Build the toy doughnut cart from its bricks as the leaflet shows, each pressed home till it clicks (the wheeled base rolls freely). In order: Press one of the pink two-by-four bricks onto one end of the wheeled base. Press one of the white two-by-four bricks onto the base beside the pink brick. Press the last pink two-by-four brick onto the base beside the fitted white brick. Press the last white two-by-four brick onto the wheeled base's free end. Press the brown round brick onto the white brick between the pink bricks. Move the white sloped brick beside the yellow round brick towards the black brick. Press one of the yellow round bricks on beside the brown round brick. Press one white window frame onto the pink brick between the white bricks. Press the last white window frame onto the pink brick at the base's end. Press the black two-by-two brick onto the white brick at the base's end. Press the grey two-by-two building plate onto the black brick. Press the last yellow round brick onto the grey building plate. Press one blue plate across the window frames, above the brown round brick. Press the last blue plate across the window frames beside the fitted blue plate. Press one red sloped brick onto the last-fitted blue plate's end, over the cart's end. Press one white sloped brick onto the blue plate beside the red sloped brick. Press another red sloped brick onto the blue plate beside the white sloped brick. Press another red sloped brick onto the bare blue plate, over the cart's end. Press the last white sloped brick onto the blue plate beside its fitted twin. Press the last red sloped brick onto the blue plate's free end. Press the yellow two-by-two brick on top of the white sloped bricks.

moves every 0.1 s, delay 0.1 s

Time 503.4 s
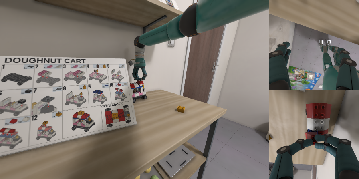C515 R510525406500600502436499577003t500489630i512509631m488508631e552464344 L405504222500600500569500572126t500575645i512426647m488426647e399447147 E454515

R498504500499500499500
R496507500498500499500
R496506500499500499500
R497504500
R498503500
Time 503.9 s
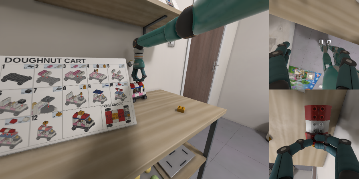C515 R508528406502600501436501577003t500489630i512509631m488508631e549465344 L405504222500600500569500572126t500575645i512426647m488426647e399447147 E454515

hold
hold
hold
R500499500
R500498500
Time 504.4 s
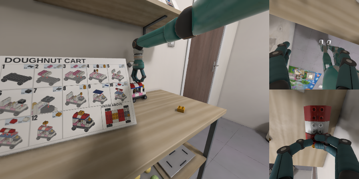C515 R508528406502600501436501577003t500489630i512509631m488508631e549466344 L405504222500600500569500572126t500575645i512426647m488426647e399447147 E454515

R500498501499500501500
hold
R499501500499500501500
R499503500
hold
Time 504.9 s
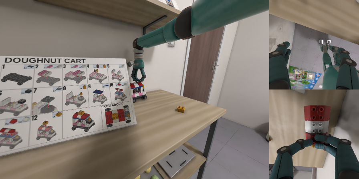C515 R508528407500600499436501577003t500489630i512509631m488508631e548466344 L405504222500600500569500572126t500575645i512426647m488426647e399447147 E454515

hold
hold
R500499500
R500497500
R500497500502500500500
R500499499503501501500
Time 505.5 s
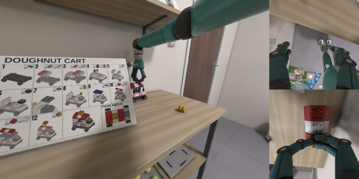C515 R508528407500600499436501577003t500489630i512509631m488508631e548466344 L405504222500600500569500572126t500575645i512426647m488426647e399447147 E454515

R500502499
R500503500
hold
hold
hold
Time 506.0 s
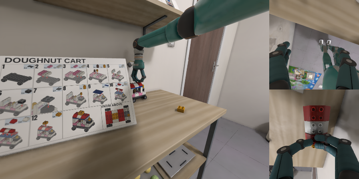C515 R508528406500600502437498578003t500489630i512509631m488508631e551466344 L405504222500600500569500572126t500575645i512426647m488426647e399447147 E454515

Ri500498499m500498499
Rt500501499i500499499m500499499
Rt500499500i500501500m500501500
Rt500498500i500502500m500502500
Rt500497500i500504500m500504500
Rt500496500i500505500m500506500
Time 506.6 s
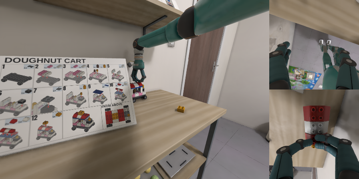C515 R508528406500600502437498578005t500488630i512510631m488509631e551466344 L405504222500600500569500572126t500575645i512426647m488426647e399447147 E454515

hold
hold
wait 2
Rt500499500i500501500m500501500
R500499500t500490501i500509500m500509500
R500498500i500509500
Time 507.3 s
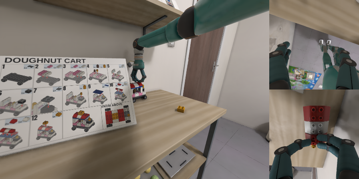C515 R508528406500600502437498578014t500484630i512515631m488515631e551466344 L405504222500600500569500572126t500575645i512426647m488426647e399447147 E454515

R499498502
R497500504499502500500t500497500
R495501506499504500500t500499499
R495500506499504501500t500500499
R497502504
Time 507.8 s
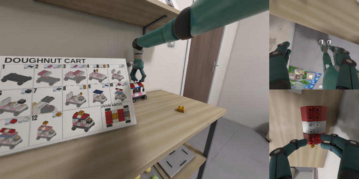C515 R506528408499600501439499579032t500475630i512523631m488524631e546467344 L405504222500600500569500572126t500575645i512426647m488426647e399447147 E454515

R499505501
R500508500
R501508500
R500510500
R500512501t500499502
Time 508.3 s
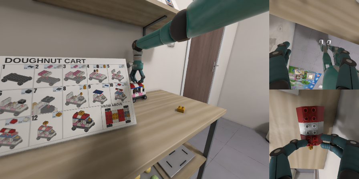C515 R506530409499600500441499580031t500476628i512524631m488524631e544468344 L405504222500600500569500572126t500575645i512426647m488426647e399448147 E454515

R500514501
R500514501t500498504
R499514502
Rt500497506
Rt500497507
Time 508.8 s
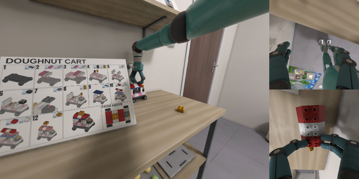C515 R506531409499600500441499581030t500476625i512524631m488524630e543470345 L405505222500600500569500572126t500575645i512426647m488426647e398448148 E454515

hold
Rt500497508
Rt500496509
hold
R499509503t500495510
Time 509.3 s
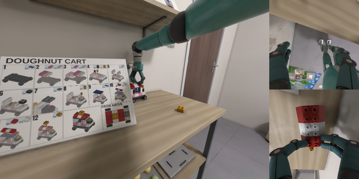C515 R506531409499600500441499581030t500477626i512524631m488524631e543469345 L405505222500600500569500572126t500575645i512426647m488426647e398448148 E454515

R499503503
R499493503t500494510
R501482502t500492508i500502500m500502500
R508473495t500487504i500506500m500506500e520480500
R517469486501499500500t500495496
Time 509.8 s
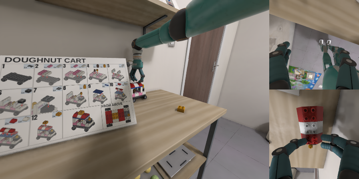C515 R506526409499600500441500580035t500472636i512524631m488524631e544467344 L405504222500600500569500572126t500575645i512426647m488426647e399447147 E454515

R528484477500497500500t500500494
R536506470500495500500t500503494
R541519466499493500500
R543521464499492500500t500501498
R544522462499491500500
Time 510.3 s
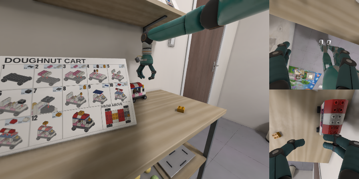C515 R522523396499600501435499576044t500468630i512530631m488530631e572458341 L405504222500600500569500572126t500575645i512426647m488426647e399447147 E454515

R544522462499490500500
R544522462499490500500
R544523462499490500500
R543522463498491500500
R541521465498493500500
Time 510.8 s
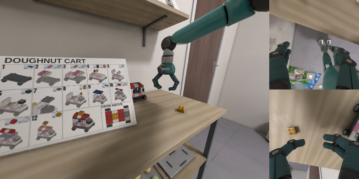C515 R546535376500600501422499563044t500469629i512530631m488530631e597450327 L405504222500600500569500572126t500575645i512426647m488426647e399448147 E454515

R535521470499494500500e518489479
R524520479500496500500
R512515489500498500500
R506507496
hold
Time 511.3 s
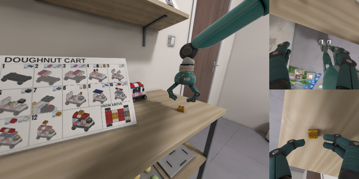C515 R562545362499600501417499556044t500469629i512530631m488530631e605445318 L405504222500600500569500572126t500575645i512426647m488426647e399447147 E454515

hold
hold
R499510501
R500519500500501500500
R500522500
R500520500
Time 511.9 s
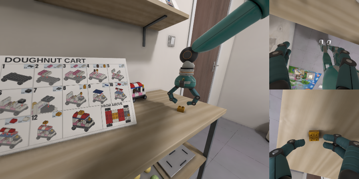C515 R562549362500600500417500556044t500469629i512530631m488530631e604446320 L405504222500600500569500572126t500575645i512426647m488426647e399447147 E454515

R500515500
R500510499
R501505499
hold
hold
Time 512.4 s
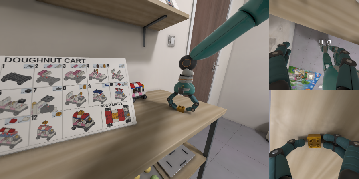C515 R562556362500600500417500556044t500469629i512530631m488530631e602449323 L405504222500600500569500572126t500575645i512426647m488426647e399447147 E454515

Rt500505500i500496500m500496500
Rt500506500i500495500m500495500
Ri500495500m500495500
Rt500503500i500495500m500495500
Rt500502500i500495500m500495500
Rt500502500i500495500m500495500
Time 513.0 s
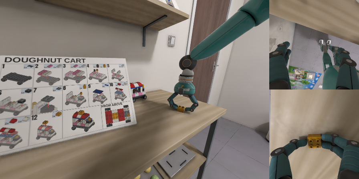C515 R562556362500600500417500556033t500475629i512524631m488525631e602449323 L405504222500600500569500572126t500575645i512426647m488426647e399447147 E454515

Rt500503500i500495500m500495500
Rt500501499i500498499m500498499
Rt500506496i500495497m500495497
Rt500511494i500491495m500491495
Rt500512494i500490495m500490495
Rt500513495i500489496m500489496
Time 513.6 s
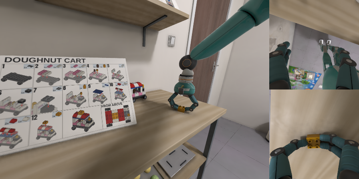C515 R562556362500600500417500556027t500476628i512520630m488520630e602449323 L405504222500600500569500572126t500575645i512426647m488426647e399447147 E454515

hold
hold
Rt500513494
R500498500
R500488501
R497475502500499500500
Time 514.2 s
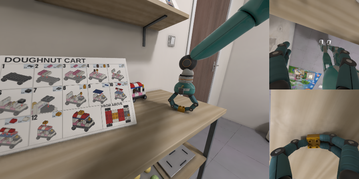C515 R562556362500600500417500556026t500477629i512520630m488520630e602448323 L405504222500600500569500572126t500575645i512426647m488426647e399447147 E454515

R487465508500494500500
R476461516500488499500
R465466524500482499500
R457473529499476500500
R453480531500472500500
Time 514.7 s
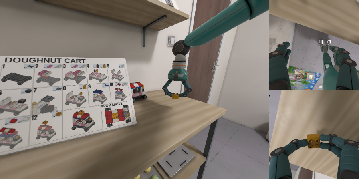C515 R553539368500600501409500542026t500477629i512520630m488520630e601447323 L405504222500600500569500572126t500575645i512426647m488426647e399447147 E454515

R451483532500470500500
R451485532500469500500e459517527
R450485532501468500500e453513526
R451485532501468499500
R452486532501470499500
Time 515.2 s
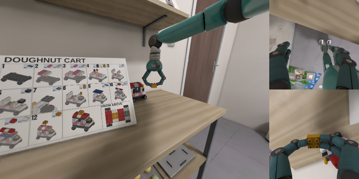C515 R526529385500600500401500486026t500477629i512520630m488520630e581456338 L405504222500600500569500572126t500575645i512426647m488426647e399447147 E454515

R453487531501474500500
R456487529501479500500
R467496522501485500500
R478503515501491500500
R490504509501496500500
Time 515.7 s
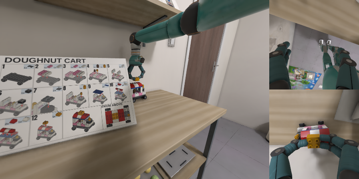C515 R502523400501600500417501445026t500477629i512520630m488520630e551463344 L405504222500600500569500572126t500575645i512426647m488426647e399447147 E454515

hold
hold
hold
hold
hold
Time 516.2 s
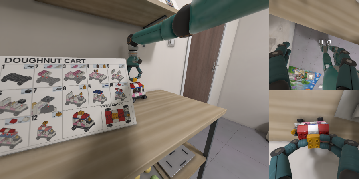C515 R500524403501600501419501442026t500477629i512520630m488520630e546465344 L405504222500600500569500572126t500575645i512426647m488426647e399447147 E454515

R501504500499499500500
R502507499498499501500
R501507499
R500504500
R500503500
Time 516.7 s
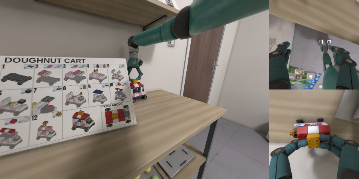C515 R500526403500600500419500441026t500477629i512520630m488520630e547466344 L405504222500600500569500572126t500575645i512426647m488426647e399447147 E454515

R500502500
hold
hold
R500499500
R500498500
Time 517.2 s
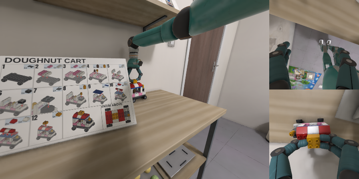C515 R500527403500600500419500441026t500477629i512520630m488520630e546466344 L405504222500600500569500573126t500575645i512426647m488426647e399447147 E454515

R501498500
hold
R501501500
R500503500
hold
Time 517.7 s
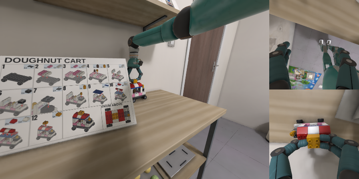C515 R500526402500600500419500441026t500477629i512520630m488520630e547466344 L405504222500600500569500572126t500575645i512426647m488426647e399447147 E454515

hold
hold
R500504500
R500507500
R500510500
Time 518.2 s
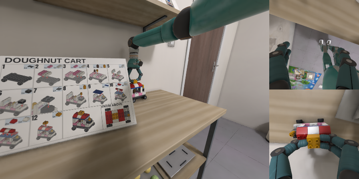C515 R500527403500600500419500441026t500477629i512520630m488520630e547466345 L405504222500600500569500572126t500575645i512426647m488426647e399448147 E454515

R500512500
hold
R501509500
hold
hold
